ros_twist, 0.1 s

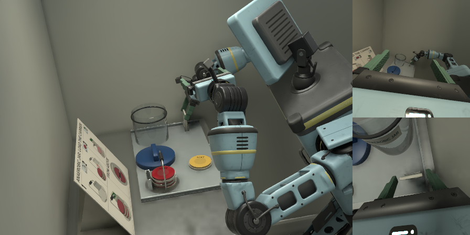R 469 -593 84, 45 5 -89, 11 -99 0, 76. L 427 19 512, 26 -96 -7, -96 -27 7, 110. Base. Camera 526 1376 1098, -1 -89 -46, -99 6 -10

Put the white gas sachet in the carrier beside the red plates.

right_twist: {linear: {x: 0.004, y: 0.000, z: -0.002}, angular: {x: 0.00, y: 0.00, z: 0.00}}
right_gripper: {position: 0.049}
left_twist: {linear: {x: 0.000, y: 0.000, z: 0.000}, angular: {x: 0.00, y: 0.00, z: 0.00}}
left_gripper: {position: 0.110}
cmd_vel: {linear: {x: 0.000, y: 0.000}, angular: {z: 0.00}}
